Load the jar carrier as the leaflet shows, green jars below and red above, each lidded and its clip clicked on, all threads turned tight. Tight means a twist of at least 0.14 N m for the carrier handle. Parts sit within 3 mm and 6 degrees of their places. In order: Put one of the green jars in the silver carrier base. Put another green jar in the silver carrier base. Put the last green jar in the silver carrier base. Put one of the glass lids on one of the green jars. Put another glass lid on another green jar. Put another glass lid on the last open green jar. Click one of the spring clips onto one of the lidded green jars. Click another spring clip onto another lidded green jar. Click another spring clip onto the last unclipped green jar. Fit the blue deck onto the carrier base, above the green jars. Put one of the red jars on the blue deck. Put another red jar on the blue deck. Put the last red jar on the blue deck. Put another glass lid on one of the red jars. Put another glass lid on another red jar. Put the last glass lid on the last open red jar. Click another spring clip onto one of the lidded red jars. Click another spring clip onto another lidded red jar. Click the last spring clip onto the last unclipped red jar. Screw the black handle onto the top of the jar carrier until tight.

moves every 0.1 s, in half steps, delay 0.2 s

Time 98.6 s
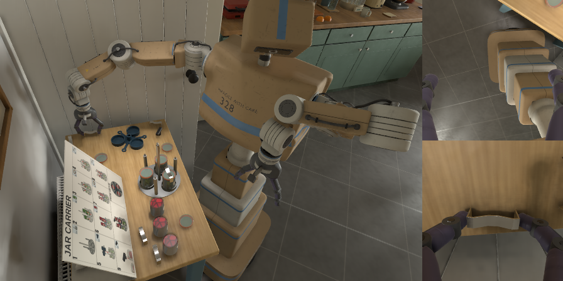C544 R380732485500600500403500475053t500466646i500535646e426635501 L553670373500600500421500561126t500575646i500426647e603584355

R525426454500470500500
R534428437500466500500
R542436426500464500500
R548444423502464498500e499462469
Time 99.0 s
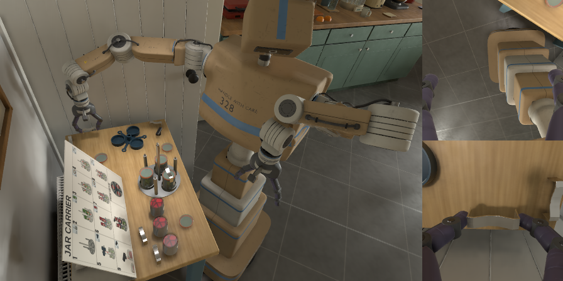C544 R383719477500600500410500457052t500466646i500535646e426626503 L553670373500600500421500561126t500575646i500426647e603584355

R552448424502464498500
R556448427500466498500
R561448430498466498500
R567446435500464500500e506466467
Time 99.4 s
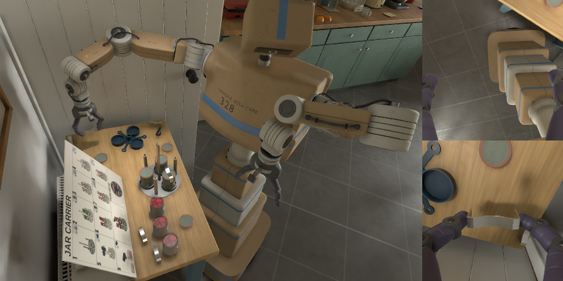C544 R393707460500600501425500434052t500466646i500535646e426618498 L553670373500600500421500561126t500575646i500426647e603584356

R572444438500462500500e510456467
R575444446500464498500e514450470
R580444451500466498500e516452470
R583444458500464498500e517452473
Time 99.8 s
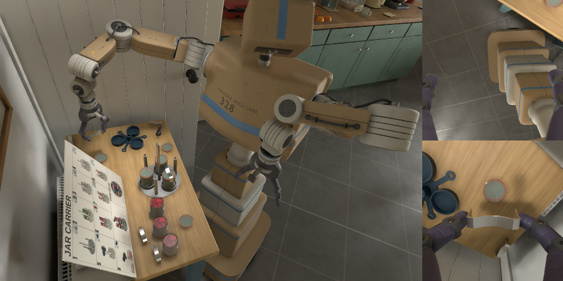C544 R409694445499600500448500415052t500466646i500535646e428609493 L553670373500600500421500561126t500575646i500426647e603584356

R583446466500464498500e521450475
R588444473500464498500e520454479
R591444480500466498500e523454484
R592446486500466498500e527450487
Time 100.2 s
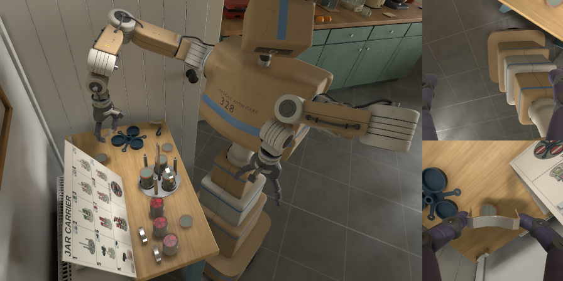C544 R424684438499600500470500405052t500466646i500535646e432599489 L553670373500600500421500561126t500575646i500426647e603584356

R595448493500464498500e526454489
R596450497501464496500e524462490
R599452504501464496500e520472489
R600464510500464498500
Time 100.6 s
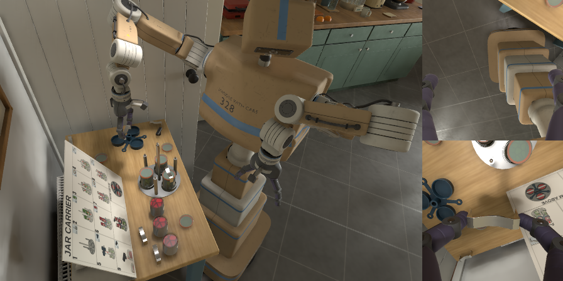C544 R444673435498600500496500400052t500466646i500535646e438589487 L553670373500600500421500561126t500575646i500426647e603584356

R601484514500464498500
R585520515501464496500
R555562510501464496500
R528590505501466496500
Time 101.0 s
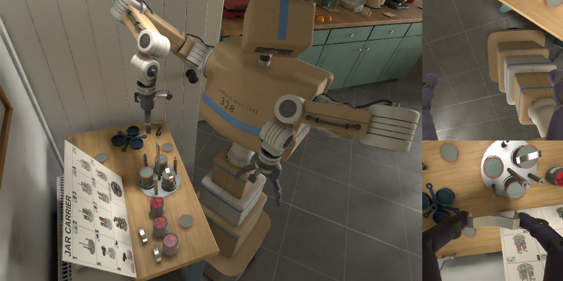C544 R464668437498600500523500403052t500466646i500535646e441585483 L553670373500600500421500561126t500575646i500426647e603584356

R510602502498472498500
R504598503498482498500e483560460
R504594503e489556461
R504584503498498500500e488558467
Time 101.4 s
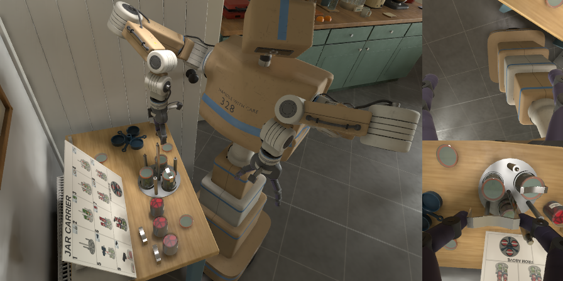C544 R469688438499600500544501410052t500466646i500535646e438596474 L553670372500600500421500561126t500575646i500426647e603584356

R502572500
R500548502
R500518502
hold
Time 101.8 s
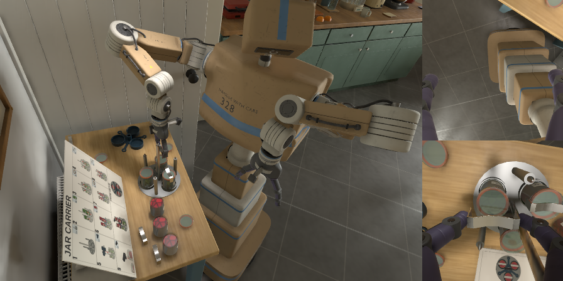C544 R469706438500600501546500411052t500466646i500535646e436607468 L553670372500600500421500561126t500575646i500426647e603584356

hold
hold
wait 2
R500500502
hold
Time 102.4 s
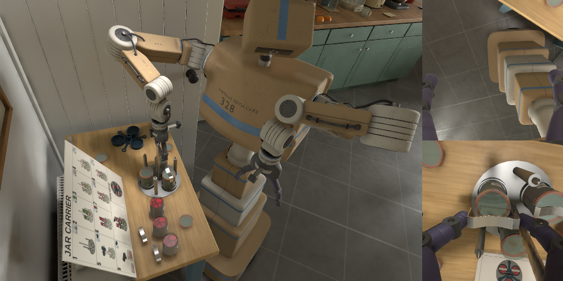C544 R469707438500600500546500411052t500466646i500535646e436608468 L553670372500600500421500561126t500575646i500426647e603584356

hold
hold
R502512502
R502528502
R502530502
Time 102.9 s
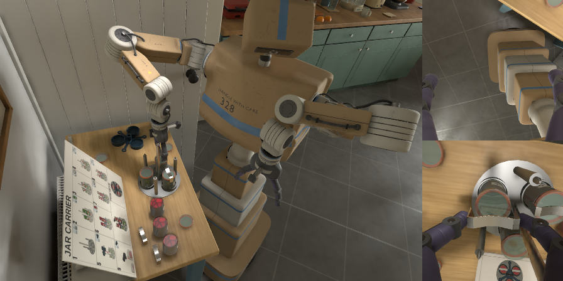C544 R469708438500600500546500411052t500466646i500535646e435609467 L553670373500600500421500561126t500575646i500426647e603584356

R502528502
R502526502
R502524502
R502522502
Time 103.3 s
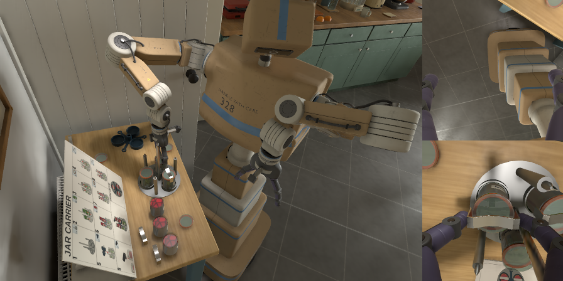C544 R469715438500600500546500411052t500466646i500535646e435615465 L553670372500600500421500561126t500575646i500426647e603584356

R502528502
R502526502
R499522504
hold
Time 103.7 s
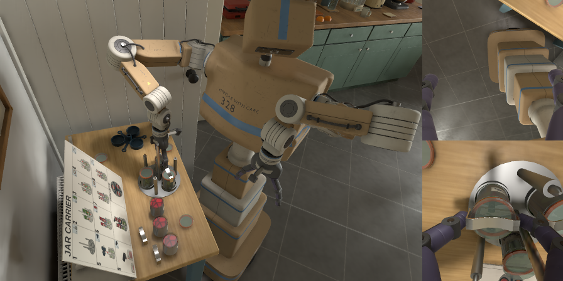C544 R469718438500600500546500411053t500465645i500535645e435617465 L554670372500600500421500561126t500575646i500426647e603584356

R501506504
R501494504
R501482504
R502480502
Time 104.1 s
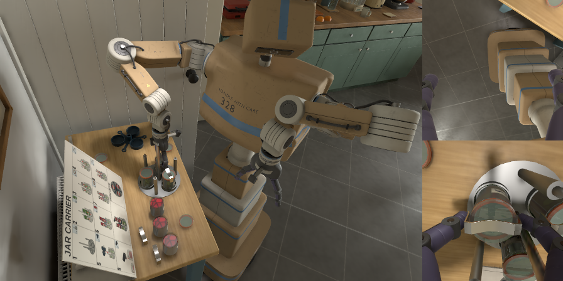C544 R469718438500600500546500411053t500465645i500535646e435617465 L553670372500600500421500561126t500575646i500426647e603584356

R502486502
hold
hold
R502506500
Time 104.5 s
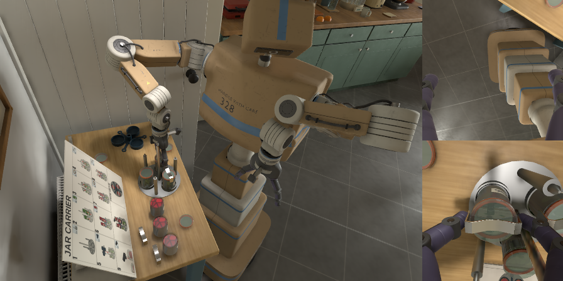C544 R469716439500600500546500411053t500465645i500535646e435615466 L553670373500600500421500561126t500575646i500426647e603584356

R502514500
R502510502
R502500502
hold
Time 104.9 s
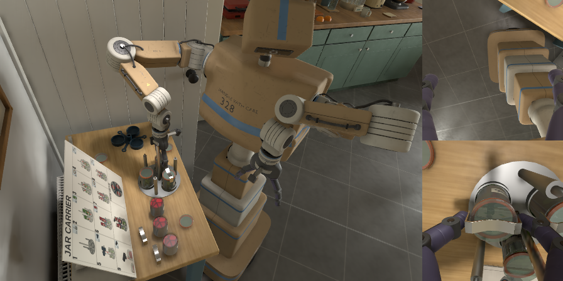C544 R469718438500600500546500411053t500465645i500535646e435617465 L553670372500600500421500561126t500575646i500426647e603584356

hold
Rt500518496i500474493
Rt500501500i500499500
Rt500498500i500502500
Rt500496500i500503500
hold
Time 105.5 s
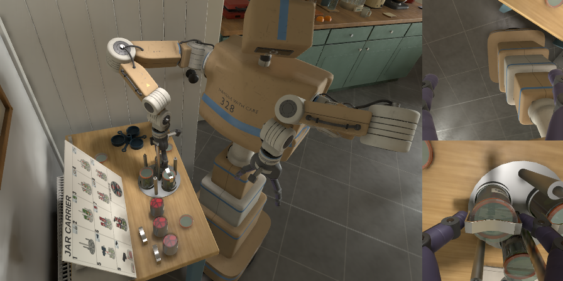C544 R469718438500600500546500411058t500463646i500538646e434617465 L553670373500600500421500561126t500575646i500426647e603584356

hold
R502484502e504482499
R502458500
R502432500
